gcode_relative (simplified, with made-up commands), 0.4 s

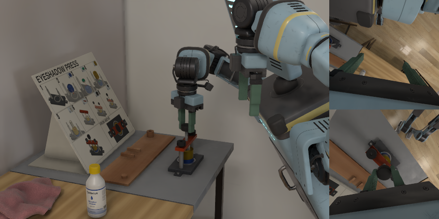R 384 -228 140, 0 0 -100, -61 79 0, 36. L 283 231 370, 0 0 -100, 0 100 0, 110. Base. Camera 519 1249 693, -4 -95 -31, -100 4 -1

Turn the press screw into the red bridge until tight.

T1 G91 G1 X0.7 Y-0.9 Z-0.2 A0.0 B0.1 C-47.5 S31.3
